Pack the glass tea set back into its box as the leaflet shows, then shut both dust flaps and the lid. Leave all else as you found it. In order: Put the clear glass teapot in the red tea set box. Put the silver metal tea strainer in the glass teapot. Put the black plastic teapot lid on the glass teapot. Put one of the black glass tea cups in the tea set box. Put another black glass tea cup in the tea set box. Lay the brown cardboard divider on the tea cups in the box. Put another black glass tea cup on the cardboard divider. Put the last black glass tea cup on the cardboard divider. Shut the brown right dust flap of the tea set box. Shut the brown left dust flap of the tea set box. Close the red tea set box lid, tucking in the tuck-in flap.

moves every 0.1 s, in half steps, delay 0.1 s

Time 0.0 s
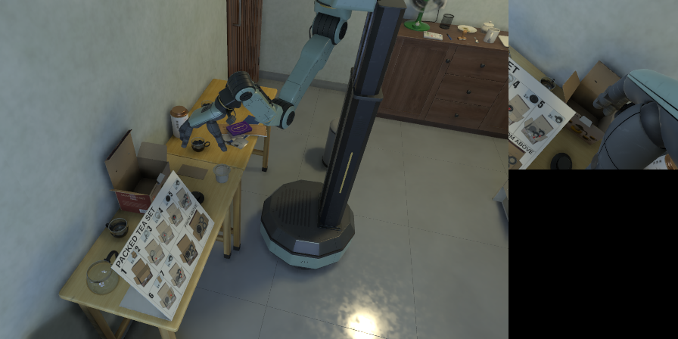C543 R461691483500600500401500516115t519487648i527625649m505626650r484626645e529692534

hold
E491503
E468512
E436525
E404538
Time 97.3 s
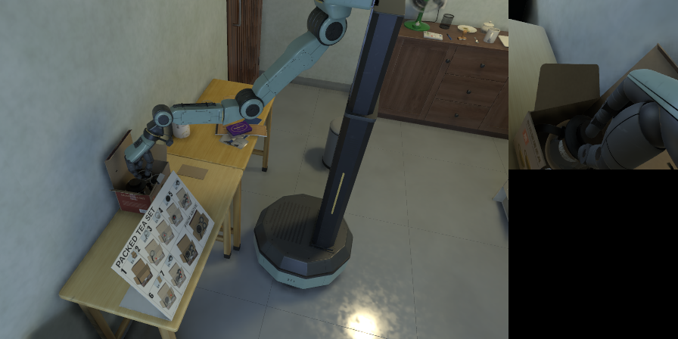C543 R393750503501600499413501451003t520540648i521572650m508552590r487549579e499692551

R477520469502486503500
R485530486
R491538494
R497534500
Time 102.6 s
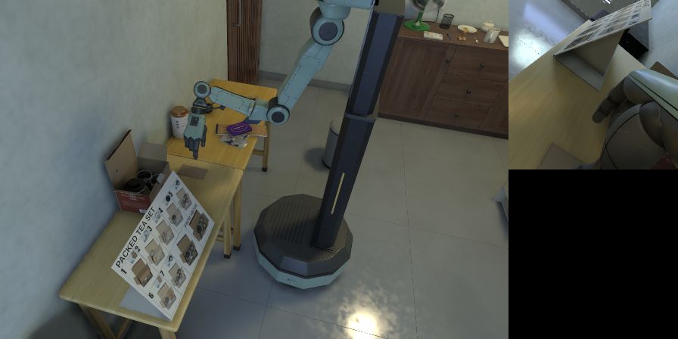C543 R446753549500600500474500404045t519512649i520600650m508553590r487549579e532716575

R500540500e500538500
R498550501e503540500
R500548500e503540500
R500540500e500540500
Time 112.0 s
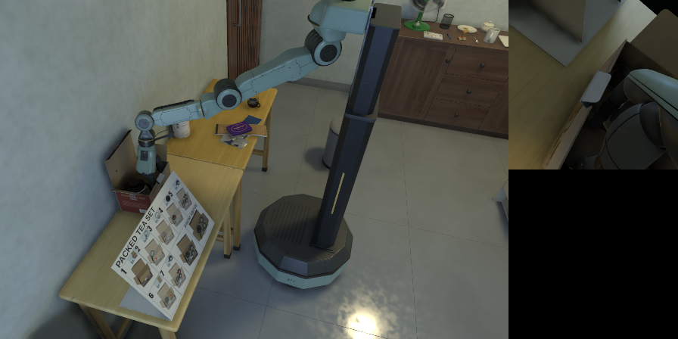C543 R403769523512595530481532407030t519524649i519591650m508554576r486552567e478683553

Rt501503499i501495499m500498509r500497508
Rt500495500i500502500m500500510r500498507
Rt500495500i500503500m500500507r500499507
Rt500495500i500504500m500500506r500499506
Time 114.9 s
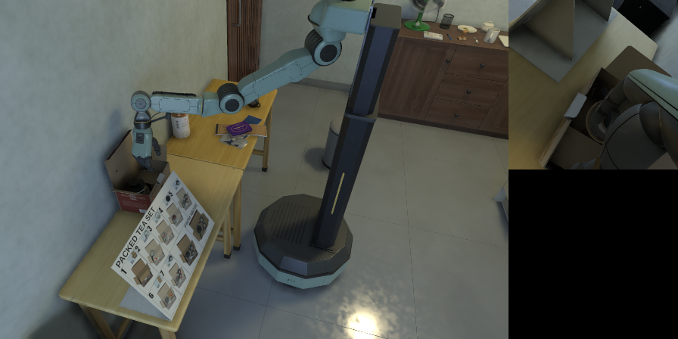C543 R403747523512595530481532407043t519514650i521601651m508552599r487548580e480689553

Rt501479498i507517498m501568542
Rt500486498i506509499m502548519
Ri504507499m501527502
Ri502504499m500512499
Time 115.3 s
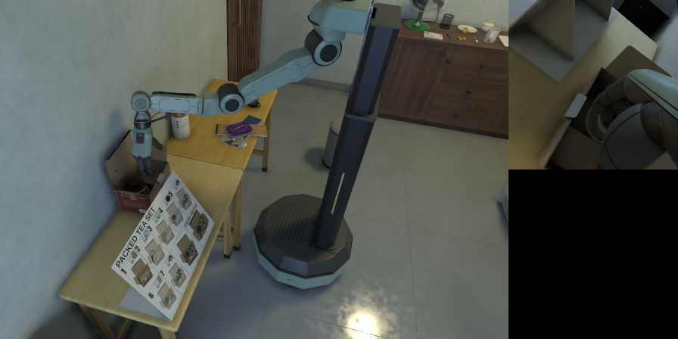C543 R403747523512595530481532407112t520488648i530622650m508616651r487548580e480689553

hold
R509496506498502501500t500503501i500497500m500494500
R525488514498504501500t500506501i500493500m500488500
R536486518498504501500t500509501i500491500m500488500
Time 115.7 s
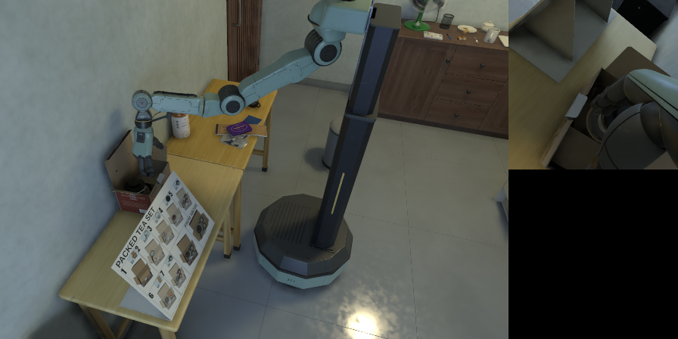C543 R404746524512595529479531407112t519489648i530620651m508620650r487548580e481691554

R541484525497506502500t500510500i500493499m500491500
R548486532497506502500t500510500i500493499m500491500
R554488537497506502500t500511500i500492500m500490500
R556490543497508502500t500511500i501490500m500489500
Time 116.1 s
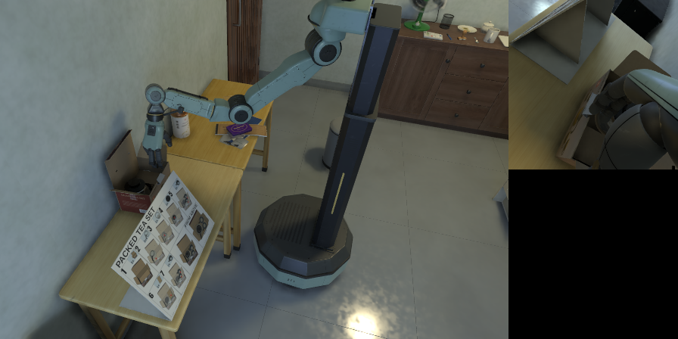C543 R414743529510596526475528407087t519502649i530609650m508606650r487548580e490704558

R562500561497510502500t500511500i501490500m500489500
R569514581497512502500t500511500i500489500m500489500
R568528592497512502500t500510500i500490500m500489500
R560536598497510502500t500510500i500489500m500489500
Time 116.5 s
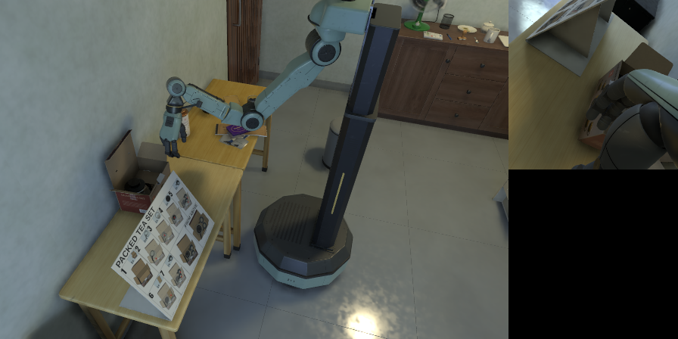C543 R428744544508597522466523409059t519516649i531596650m508592650r487548580e503718566

R554540600497508502500t500509500i500489500m500489500
R549544600497508502500t500510500i500489500m500495500
R546544603498510504500t500510500i500494500m500496500
R544542604498510504500t500499500i500498500m500499500
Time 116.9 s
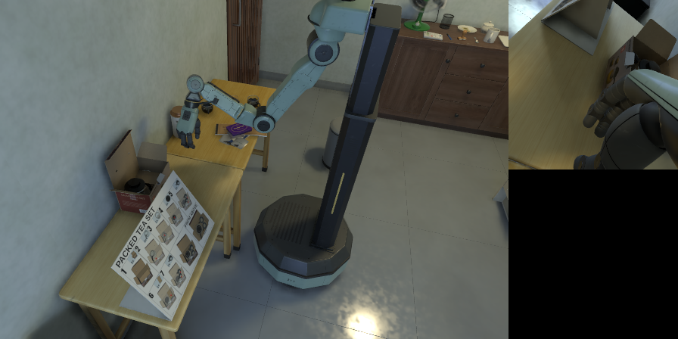C543 R439753566506598518459519411035t519527649i531582650m508581650r487548580e518729577

R546538603498508504500t500504499i499496499m500495499r500500499
R545532606498508504500t500501500i500498500m501499500r500500501
R547526607498510504500t500501500i500499500r500500501
R547520607498510504500t501507499i500496499m500497499r500500499
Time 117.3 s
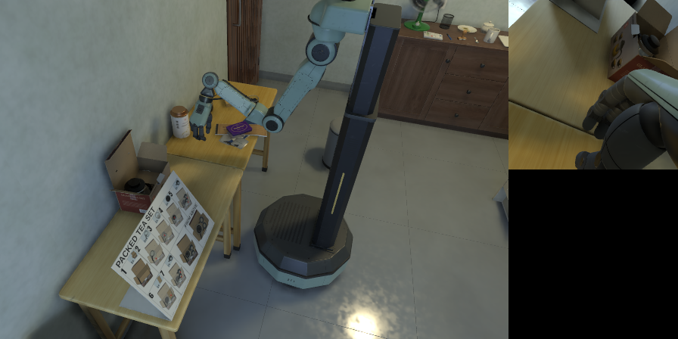C543 R449761590503599515453514413028t519531649i531579650m508578649r487548580e530734584

R547514607499510506500t500501500i500499500m500501500r500500499
R548510609499510506500t500502500i500499500m500499500
R548504609499510506500i500502501m500502501r500500501
R548502609499510506500i500501500
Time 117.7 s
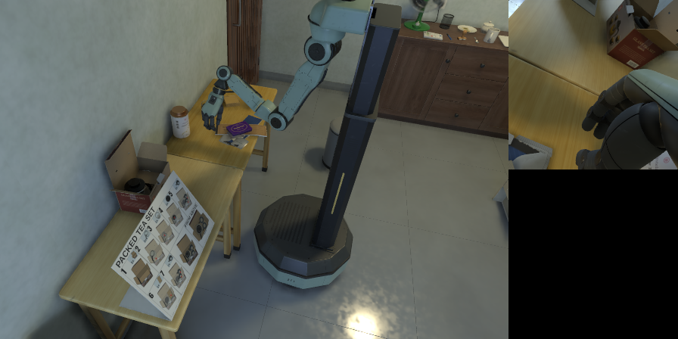C543 R459763614499599512445510417025t520533648i531577650m508578649r487548579e538736591

R548504609499510506500
R548506609500510503500
R547506607500510503500
R548506606501508504500
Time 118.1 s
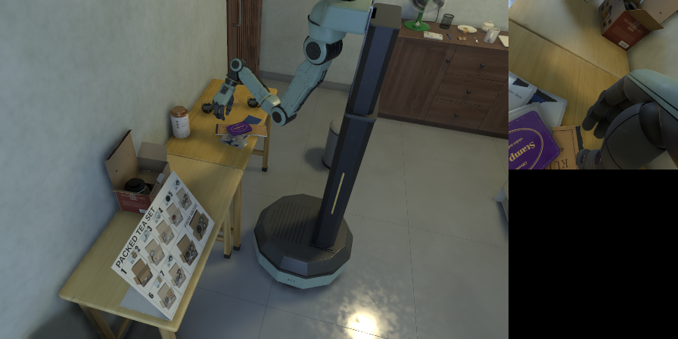C543 R470765638495599510439505421026t520534648i531578650m508579650r487548580e542735600

R551506606501508504500
R555508606501508504500
R557506605501508504500
R560504602501508504500
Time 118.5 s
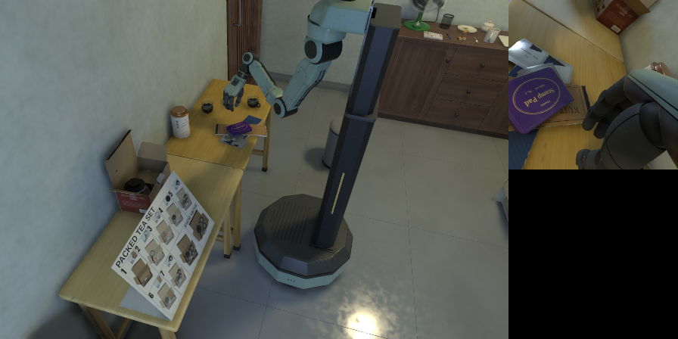C543 R481766662491599509434501425026t520534648i531578650m508579650r487548580e545732610

R565502599501508504500
R568500596501510504500
R570496595501510504500
R572494591501508504500
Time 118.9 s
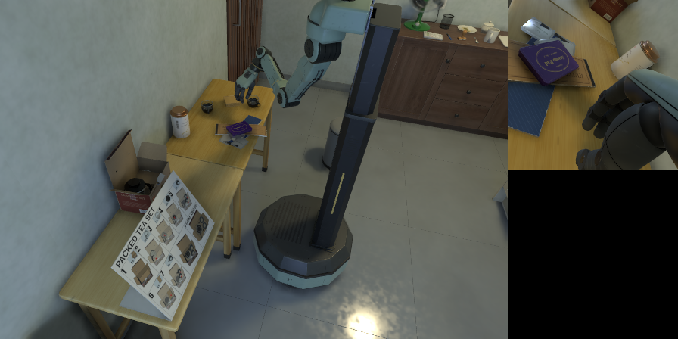C543 R496767684488599509429498430026t520534648i531578650m508579650r487548580e549727623

R568492579500506503500
R561492567500506503500
R548494552501506502500
R533496535503504500500
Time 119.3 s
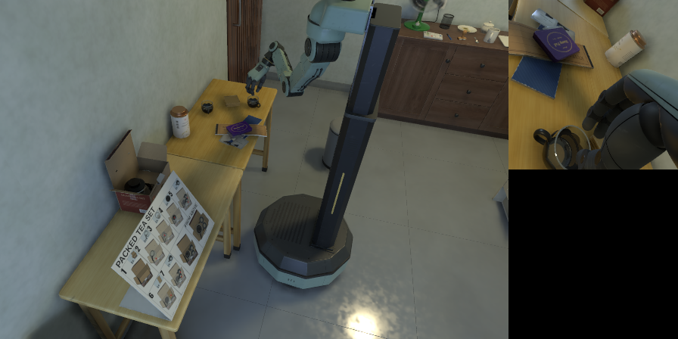C543 R510765701485598508425494434026t520534648i531578650m508579650r487548580e555720636

R516498515
hold
hold
hold
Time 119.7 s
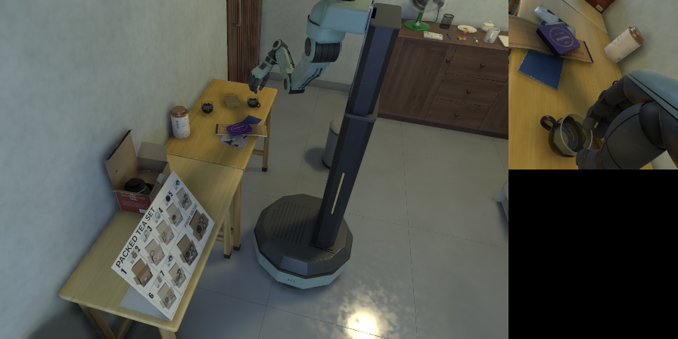C543 R513765704485598510425495434026t520534648i531578650m508579650r487548580e557717639

hold
hold
R498502501
hold
R499500498
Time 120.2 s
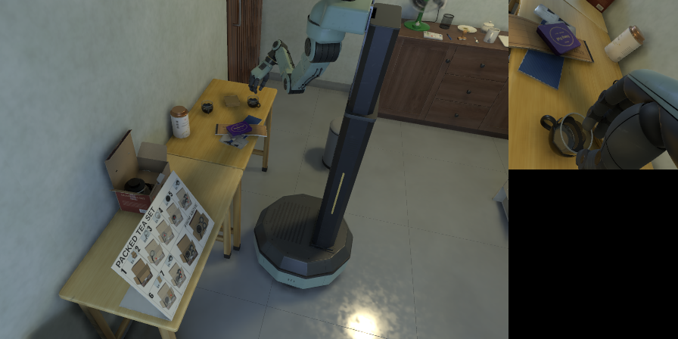C543 R513765705485598510425495434026t520534648i531578650m508579650r487548580e557717639

hold
hold
R500520500
R500540500
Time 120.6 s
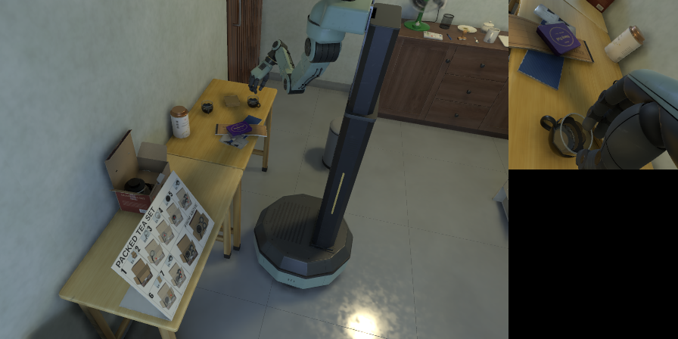C543 R513766704485598510425495434026t520534648i531578650m508579650r487548580e557717639

R500548500
R500546500
R500538500
R500528500
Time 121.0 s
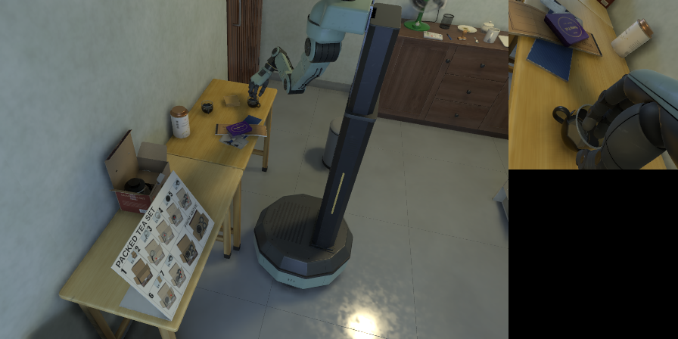C543 R513776704485598509425495434026t520534648i531578650m508579650r487548580e557718639

R502514499
R500504500
R500500500
Rt500501500i500499500m500498500
Rt500505500i500495500m500495500
Rm500495500
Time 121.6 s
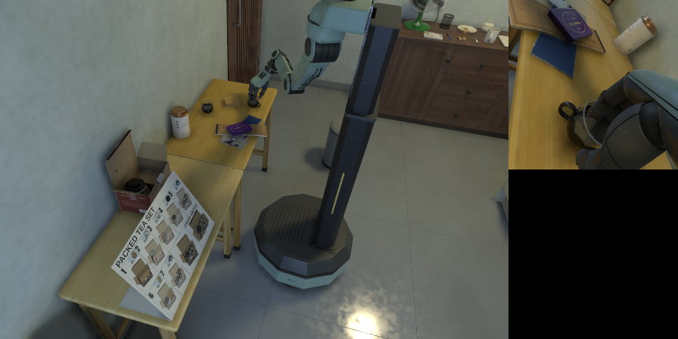C543 R513779704485598510425495434025t520534648i531578650m508578650r487548580e557718639

Rt500504500i500495500m500495500
Rt500504500i500495500m500495500
Ri500495500m500495500
Rt500504500i500495500m500494500
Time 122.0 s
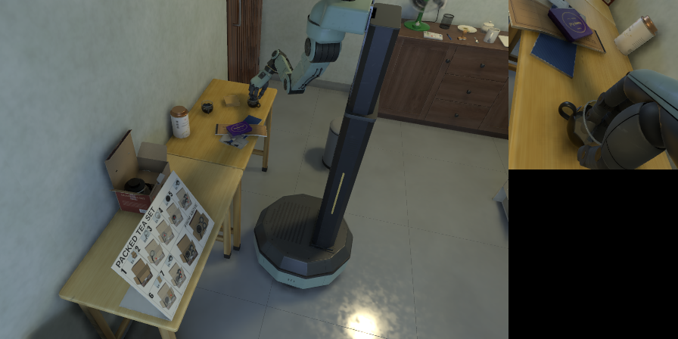C543 R513779704485598510425495434013t520539649i531572650m508572650r487548580e557718639

Rt499504500i500495500m500494500
Rt499504500i500495500m500494500
Rt500502500i500494500m500499500
Rt501509497i499496498m499496497r500500499
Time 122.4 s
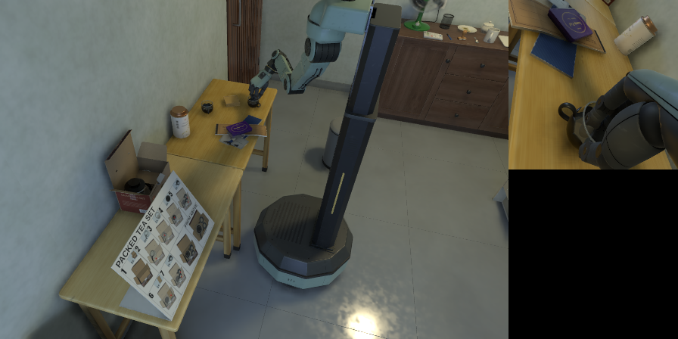C543 R513779704485598510425495434004t519543649i531566650m508565651r487548580e557718639

Rt502519493i498493496m499491495r500500496
Rt503526489i497490495m499487493
Rr500500496
Rm499486493r500500497
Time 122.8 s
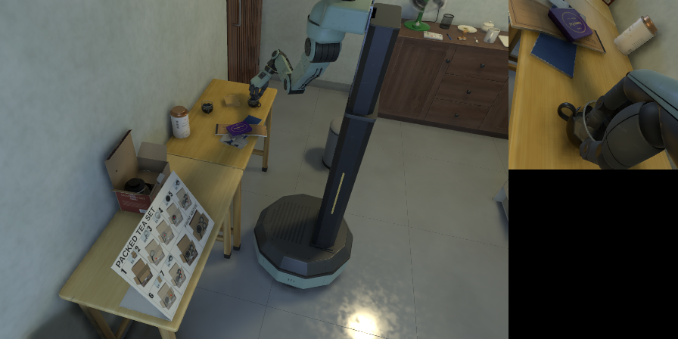C543 R513779704485598510425495434000t520545648i530564649m508565650r487549577e557718639

Ri498489496m498486493r500500497
Rr500501497
R500496500t502520492i499491496m498488494r500501497
R499472498r500501497
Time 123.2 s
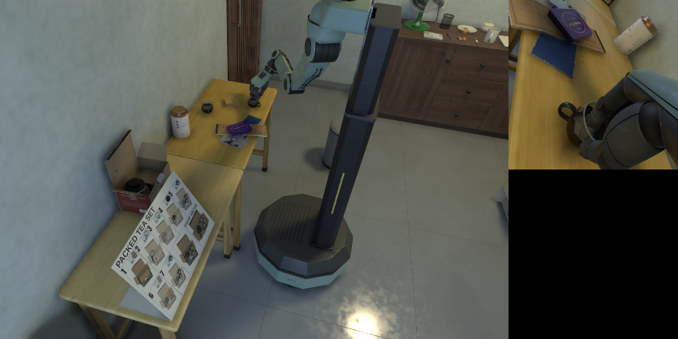C543 R513779704485598510425495434000t520546648i530564650m508565650r487549573e557718639

R494448492r500501497
R479448468500506500500r500501497
R465462446498510501500t502523491i497490496m498487493r500501498
R455472432498512501500t502524491m498486493r500501499
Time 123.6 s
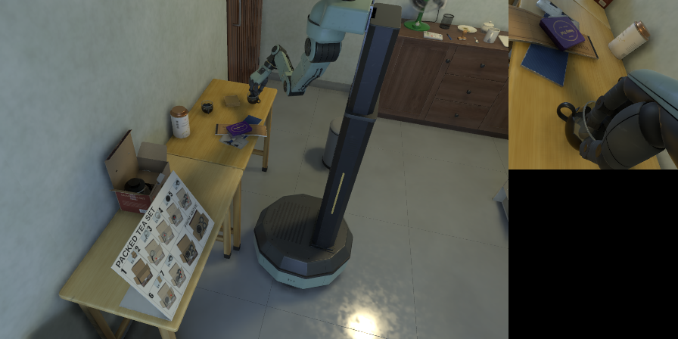C543 R511770702485598511423495436000t520545648i531564649m509565650r486550569e556720635

R447472422498516501500
R443472413498518501500
R441472407498516501500
R439470403498516501500
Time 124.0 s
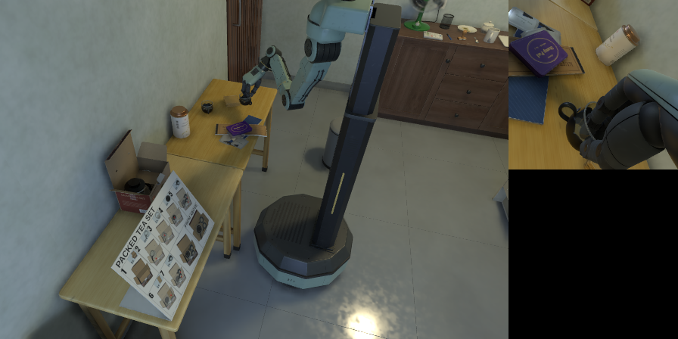C543 R500764685486598512416495445000t520546648i530564650m508565650r486551568e555730619

R439468403497518502500
R440466405497518502500
R440466405500516503500
R442468404500516503500
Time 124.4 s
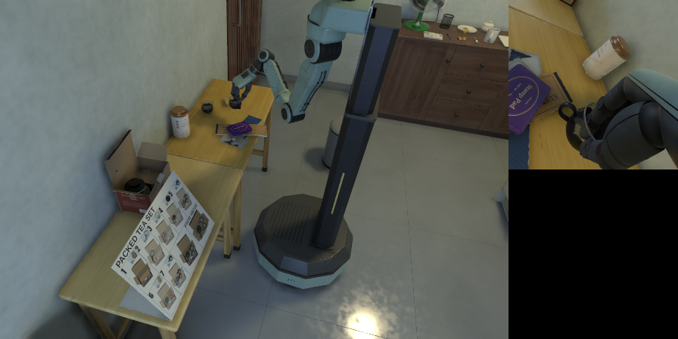C543 R487756663488598513410494457000t520546648i530564650m508565650r486551568e554737603

R442468404497516502500
R442470404497518502500
R440472405500518503500
R440474405500518503500
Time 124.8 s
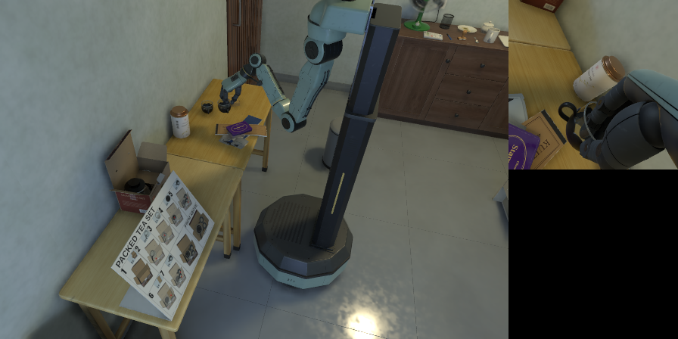C543 R474749641489598515405494470000t520546648i530564650m508565650r486551568e554740591

R441478407500518503500
R444482410500516503500
R445484412498516501500
R443484413497518502500
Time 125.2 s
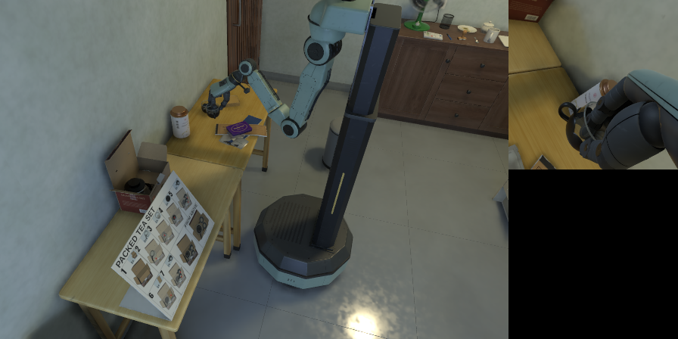C543 R461744620491598517402493484000t520546648i530565650m508565650r486551568e553741583

R444484410498518504500t501523491
R446482410500516503500
R445480409500516503500
R444478407500516503500
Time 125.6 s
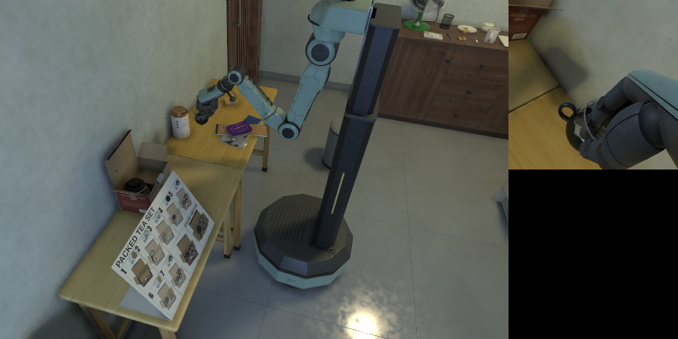C543 R449741600492598517400492498000t520546648i530564650m508565650r486551568e547740578

R446476406500516500500
R446472403500518500500
R444472400500518503500
R444472400500516503500
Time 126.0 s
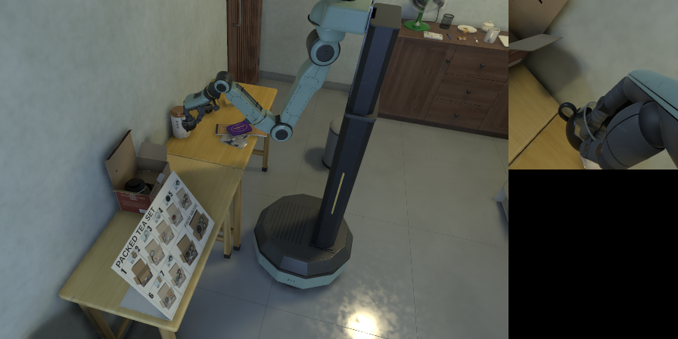C543 R436735579494598519401492512000t520546648i529564650m508565650r486551568e535737571

R444474400498516501500
R444478400498516501500
R442488401501518502500
R438498402501520502500
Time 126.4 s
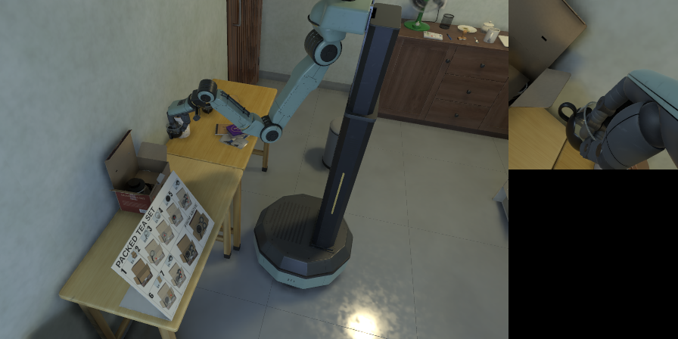C543 R424730556496598519404491525000t520546648i529564650m508565650r486551568e521730560

R438512409500520503500
R443528423500520503500
R449540434500520503500
R452546446500518503500
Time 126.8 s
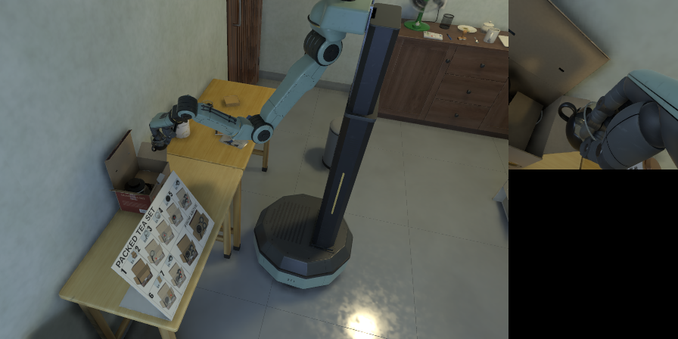C543 R411733536499598520409490540000t520546648i529564650m508565650r486551568e510720547

R458550456500514503500
R467544469498512501500
R477534479498508501500
R490518493500504503500
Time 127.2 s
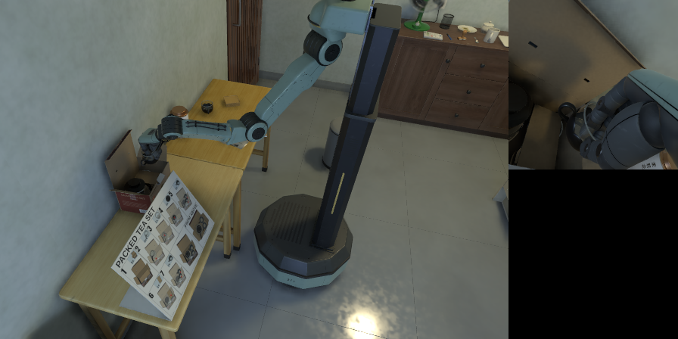C543 R402743525501598521415490552000t520546648i529564650m508565650r486551568e503712539

hold
R501500502t500522491i499490496m499485492
hold
R496502501500498500500
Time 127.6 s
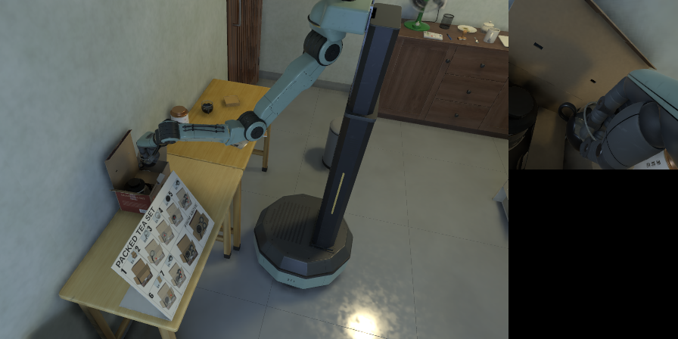C543 R400745524500598521416489553000t520546648i530564650m508565650r486551568e502711538

R481506504502492503500
R464512509506488505500
R458520511
R460528510
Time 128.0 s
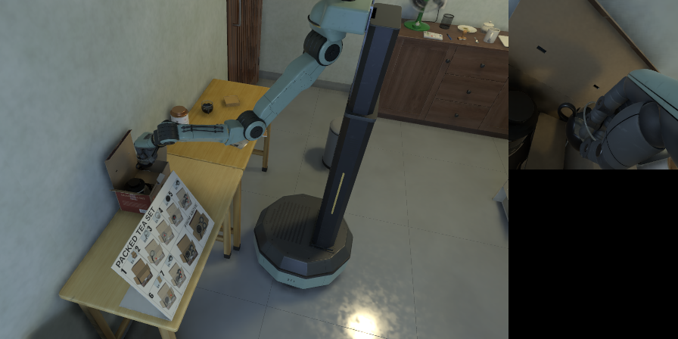C543 R396747525498597523414486548000t520546648i530564650m508565650r486551568e501710539

R474536505
R491542502
R498540501
R501536502
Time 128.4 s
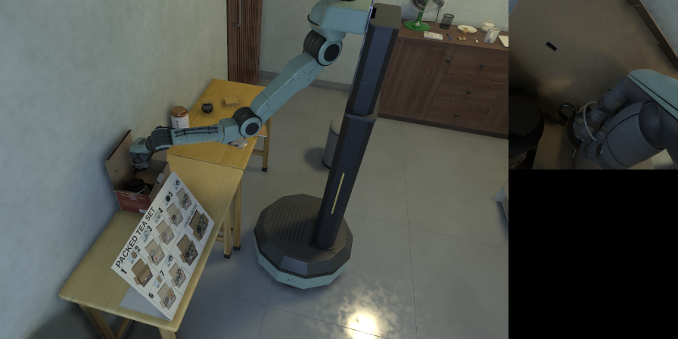C543 R390755526498597524413486548000t520546648i530564650m508565650r486551568e498706539

R500530500
R500526500
R500522500
R500518500
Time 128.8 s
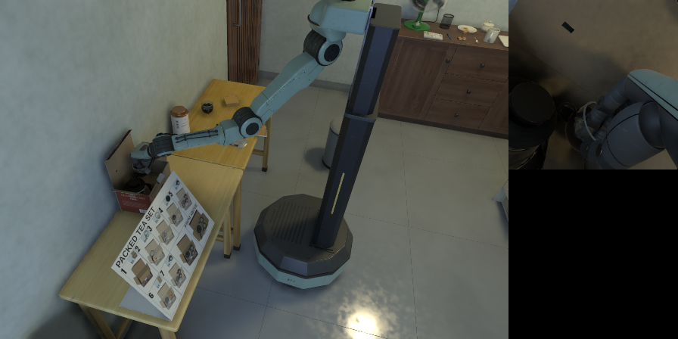C543 R390762526497597524413486548000t520546648i530564650m508565650r486551568e498706539

R500510500
hold
hold
hold
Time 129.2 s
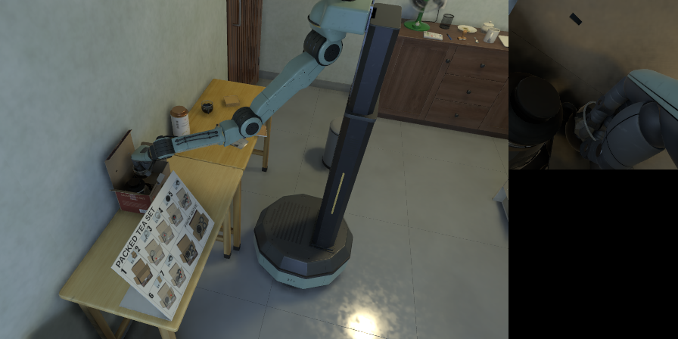C543 R390764526497597523413486548000t520546648i530564650m508565650r486551568e498706539

hold
R503502500
hold
R501502502
hold
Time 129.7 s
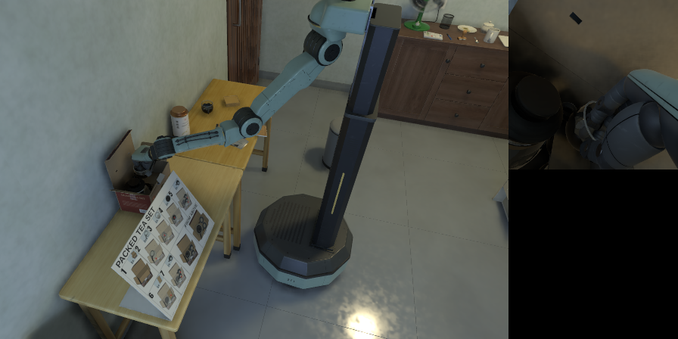C543 R390764526497597523413486548000t520546648i530564649m508565650r486551568e498707539

hold
Rt499517494i499493498m499488494
Rt500506498i500498499m500496498
Rt500499500i500501500m500501500
hold
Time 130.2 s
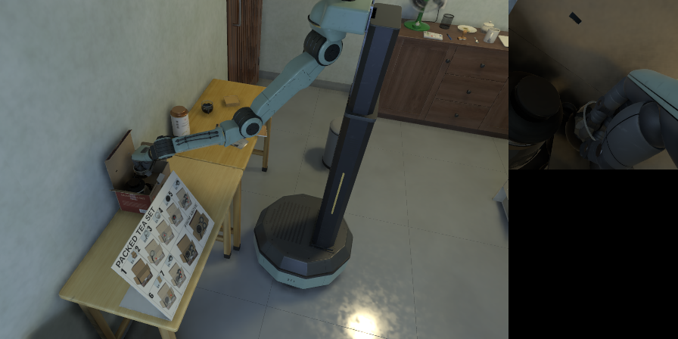C543 R390764526497597523413486548000t519545648i530564650m507565650r486551568e498707539

Ri500501500m500501500
Rt500499500i500501500
Rt500497500i500503500m500503500
Rt500494500i500508500m500508499r500499503
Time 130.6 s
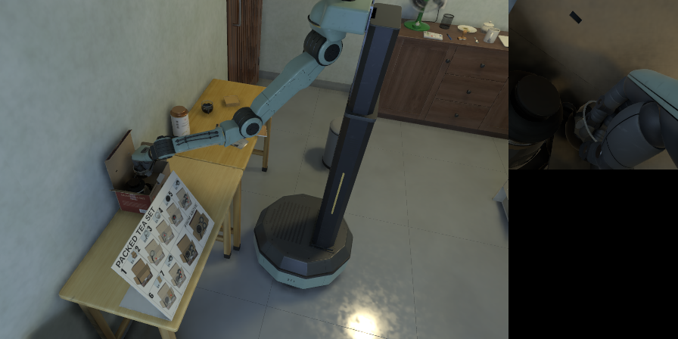C543 R390765526497597523413486548004t520543648i530566650m508567651r486551568e498707539

Rt500494500m500508499r500498507
Rt500497500m500505499r500497508
Rt500500501m501500500r500499507
Rt500501500m500499500r500500505
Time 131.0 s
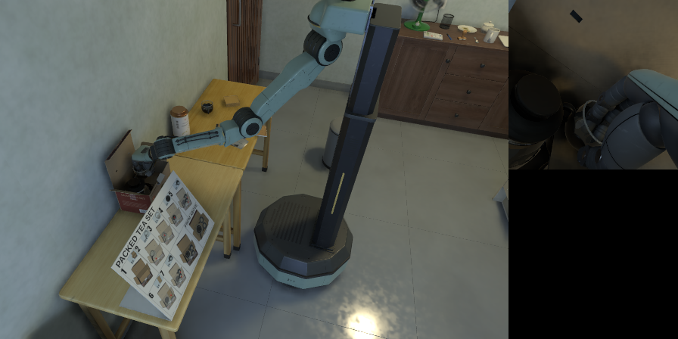C543 R390765526497597523413486548018t519537648i530574650m508575649r487549574e498707539

Rt500501500r500500503
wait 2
Rr500500501
R500496500
R500476500
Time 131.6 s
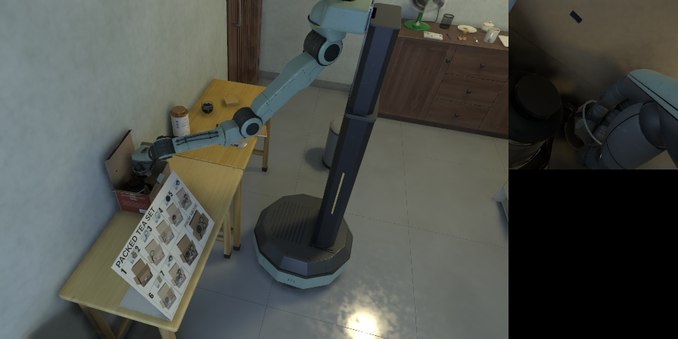C543 R390765526497597523413486548016t520539649i531574650m508574649r487548579e498707539

R500452500
R502436499
R506432498
R524444495
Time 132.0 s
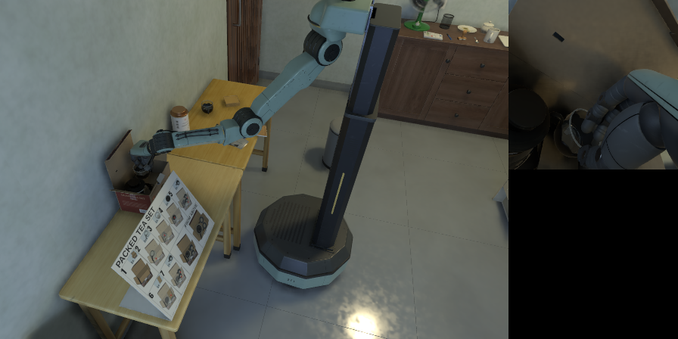C543 R390755526497597523413486548016t519539649i531574650m508574649r487548580e498707539

R542462494
R544478492
R534488492
R519498496
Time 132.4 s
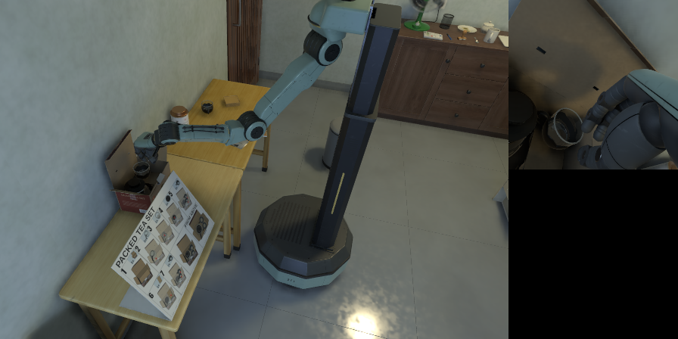C543 R398746525496597523413485548016t519539648i531574650m508574649r487548580e503712539

hold
R500500500
hold
hold
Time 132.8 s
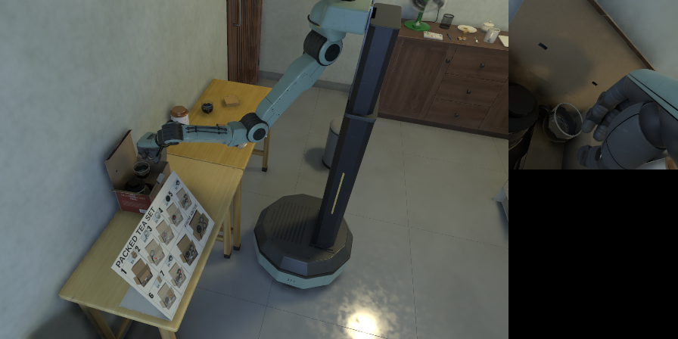C543 R400745524497597523413486548016t519539648i531574650m508574649r487548580e505713539

hold
Rt500499501i500502501m500499500
Rt499488503i499515504m499492495
Rt500470503i498533503m499479472
Rt500458499i495541499m500478451
